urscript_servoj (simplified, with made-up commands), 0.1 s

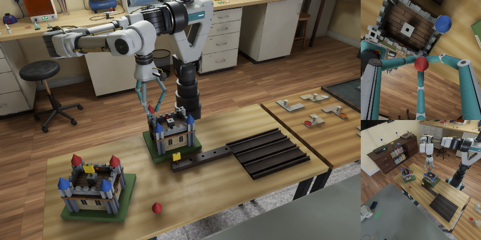R joints 110 92 -94 123 -85 100 -47, 337 -378 160, 0 0 -100, -18 -98 0, 27, tips 0 -18 199, 17 10 199, -19 10 199. Torso joints 277. Base. Camera 1082 -665 720, -69 38 -61, 51 86 -4
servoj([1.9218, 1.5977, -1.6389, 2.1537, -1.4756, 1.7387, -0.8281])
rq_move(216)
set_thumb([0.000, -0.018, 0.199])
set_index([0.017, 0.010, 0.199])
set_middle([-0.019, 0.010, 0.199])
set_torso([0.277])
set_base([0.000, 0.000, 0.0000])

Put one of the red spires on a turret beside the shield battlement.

servoj([1.9195, 1.5921, -1.6406, 2.1499, -1.4760, 1.7412, -0.8260])
rq_move(237)
set_thumb([0.000, -0.009, 0.197])
set_index([0.004, 0.003, 0.195])
set_middle([-0.006, 0.003, 0.195])
set_base([0.000, 0.000, 0.0001])
